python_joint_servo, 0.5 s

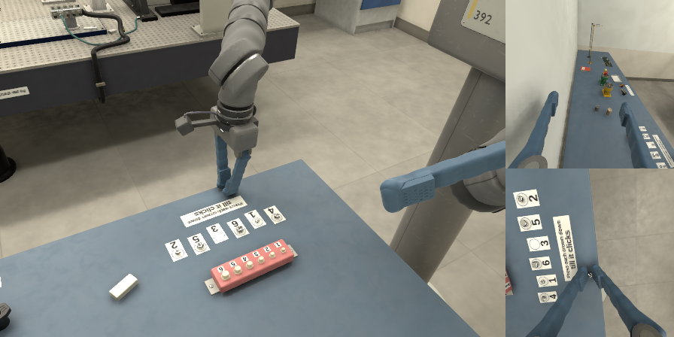R joints 75 30 -92 84 -132 92 26, 588 -144 15, 6 1 -100, 4 -100 -1, 8. L joints 44 -13 25 122 140 125 103, 646 304 345, 90 -11 -41, -14 -99 -5, 124. Camera 865 368 558, -42 -64 -65, -86 50 6
right.servo_j([1.316, 0.522, -1.608, 1.465, -2.298, 1.603, 0.454])
right.gripper.move(0.008)
left.servo_j([0.765, -0.227, 0.442, 2.136, 2.444, 2.178, 1.796])
left.gripper.move(0.124)

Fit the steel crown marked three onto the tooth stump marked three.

right.servo_j([1.308, 0.525, -1.601, 1.457, -2.313, 1.619, 0.538])
right.gripper.move(0.009)
left.servo_j([0.765, -0.227, 0.442, 2.135, 2.444, 2.177, 1.796])
